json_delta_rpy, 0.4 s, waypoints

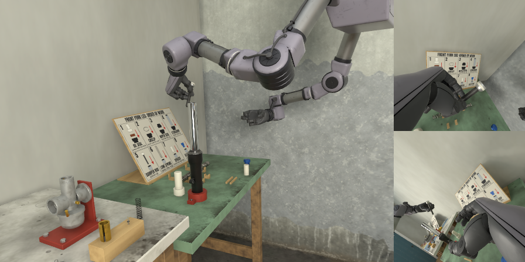R 449 -60 229, -37 93 0, 93 37 0, 44, tips 15 17 124, 23 76 126, 5 76 125, -11 40 66, -27 37 60. L 526 304 362, -11 -75 -66, -97 -8 25, 6, tips 15 -37 124, 21 -59 125, 5 -58 125, -12 -43 56, -28 -40 51. Base. Camera -187 1145 415, 62 -76 -18, -78 -62 -6

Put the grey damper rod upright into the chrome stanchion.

{"right": {"position": {"x": -0.4, "y": 0.0, "z": -0.1}, "thumb": {"thumb_x": 0.0, "thumb_y": -0.6, "thumb_z": 0.0}, "index": {"index_x": -0.3, "index_y": -0.1, "index_z": 0.0}, "middle": {"middle_x": 0.0, "middle_y": 0.1, "middle_z": 0.7}, "ring": {"ring_x": -0.3, "ring_y": -0.2, "ring_z": -0.3}, "little": {"little_x": -0.3, "little_y": -0.2, "little_z": -0.5}}, "left": {"position": {"x": -38.7, "y": 74.9, "z": 50.6}, "rotation": {"roll": -23.6, "pitch": -6.5, "yaw": -7.9}, "grip": 0.00, "thumb": {"thumb_x": 2.6, "thumb_y": -21.4, "thumb_z": -7.9}, "index": {"index_x": -1.0, "index_y": 10.7, "index_z": -4.1}, "middle": {"middle_x": 0.0, "middle_y": 10.8, "middle_z": -5.0}, "ring": {"ring_x": 0.2, "ring_y": 0.4, "ring_z": 0.3}, "little": {"little_x": 0.3, "little_y": 0.3, "little_z": 0.2}}}
